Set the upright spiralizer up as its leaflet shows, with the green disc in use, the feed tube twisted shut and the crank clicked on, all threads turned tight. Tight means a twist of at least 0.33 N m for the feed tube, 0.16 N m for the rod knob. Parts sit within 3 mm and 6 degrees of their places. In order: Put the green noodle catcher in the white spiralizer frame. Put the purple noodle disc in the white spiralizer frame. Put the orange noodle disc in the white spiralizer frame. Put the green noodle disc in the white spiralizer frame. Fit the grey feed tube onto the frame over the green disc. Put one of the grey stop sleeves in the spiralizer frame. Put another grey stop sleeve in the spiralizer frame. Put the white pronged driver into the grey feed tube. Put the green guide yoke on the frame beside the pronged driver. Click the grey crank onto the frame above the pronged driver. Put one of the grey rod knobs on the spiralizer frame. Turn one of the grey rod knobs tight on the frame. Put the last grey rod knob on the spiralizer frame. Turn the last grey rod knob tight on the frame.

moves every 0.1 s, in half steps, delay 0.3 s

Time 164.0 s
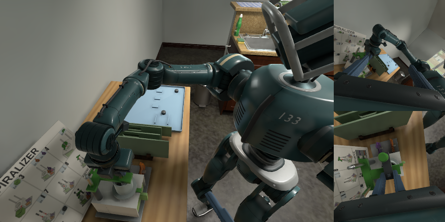C542 R463623318500598521599503486021e487572377 L505573271461510591582459540110e580618234

R500530500
R500532500
R498500500
hold
R498502500500500500500
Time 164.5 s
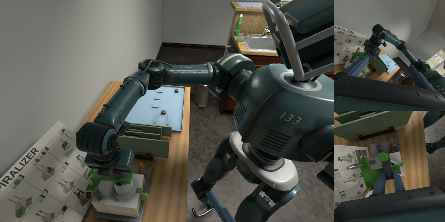C542 R463624317499598521599504486021e487573377 L505573271461510591582459540110e580618234

hold
R502500500
hold
R502500500500500498521
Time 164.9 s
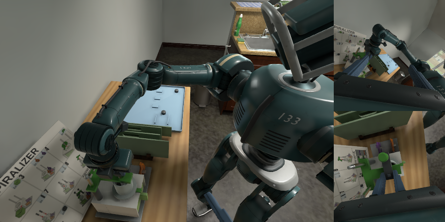C542 R463624317500598521599503486021e487573377 L504573271461511591582459540110e580618234

hold
R500500500500500500500
hold
hold
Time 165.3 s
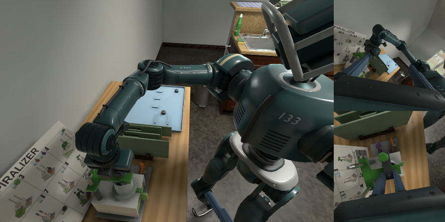C542 R463624317500598521599503486030e487573377 L504573271461511591582459540110e580618234

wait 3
R501480496
R501458494
R501432506500496500500
R502420526500492500500e508440525
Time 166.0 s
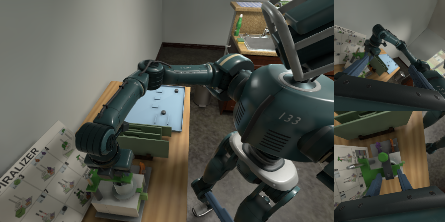C542 R463623317500598521599503486042e487572377 L504573271461510591582459540110e580618234

R504442569498484499500e500432576
R510476609495478497500e490460622
R516504628495476495500e490494644
R521516629495476495500e499512642
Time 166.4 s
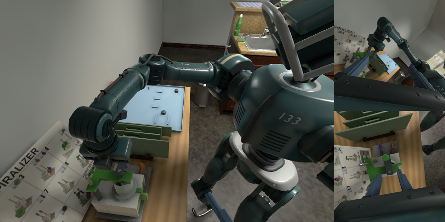C542 R463609320499598520599503490042e488561383 L504573271461510591582459540110e580618234

R530526624497476495500e510520637
R539536620497474495500
R544542615497474497500
R546546614497476497500
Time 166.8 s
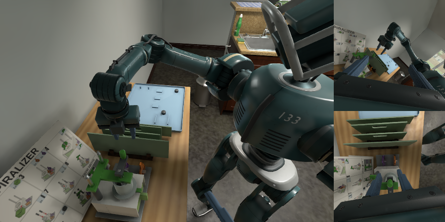C542 R467610346499599516600500508042e487562413 L504574271461510591582459540110e580618234

R548548612497476497500
R548550612495476495500
R546550612495476497500
R544548613497476497500
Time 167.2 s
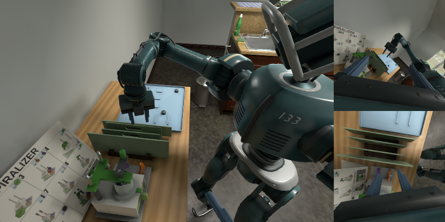C542 R477619371499599513596498526042e496571440 L504573271461510591582459540110e580618234

R543548611497474497500
R541548611497474497500
R539550612496476499500
R534554609496476499500
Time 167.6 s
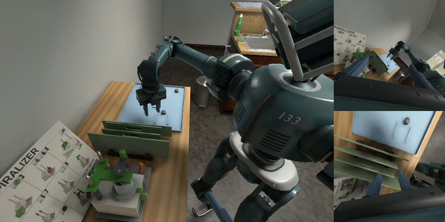C542 R487629394499600509590497543042e516582462 L504573271461510591582459540110e580618234

R528562606496474499500e636540533
R518570601496474499500
R508574593496476499500
R504574583498478499500
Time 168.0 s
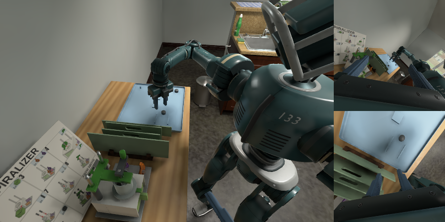C542 R495640418499600505580498559042e546592474 L504573271461510591582459540110e580618234

R500566568498480500500e548502501
R498554552498484500500e529506499
R496536536498490500500
R499524523498494500500
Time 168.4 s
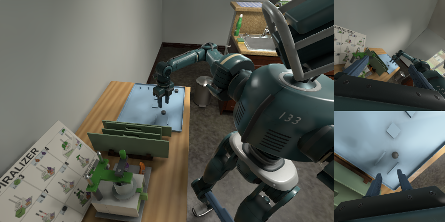C542 R498658439500600501568499574042e562593476 L504573271461510591582459540110e580618234

R501512512
hold
hold
hold
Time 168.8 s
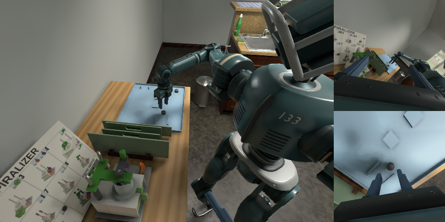C542 R498664445500600500563500577042e564594476 L504573271461511591582459540110e580618234

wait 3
R498518500
R498538500
R500550500e485504499
R500552500500502500500e485506499
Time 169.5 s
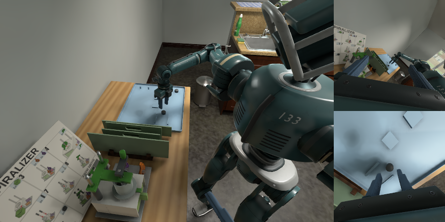C542 R497665445500600500563500577042e564593476 L504573271461510591582459540110e580618234

R500544500e485504499
R500532500e490502500
R500516500
hold
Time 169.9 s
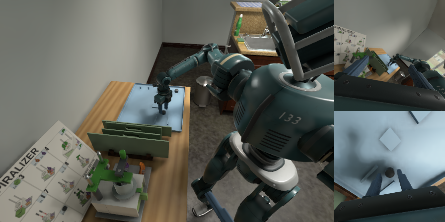C542 R497676445500600500564500577042e560594476 L504573271461511591582459540110e580618234

hold
R500500500500500500460
R500500500500500500460
R500500500500500500460
R500500500500500500468
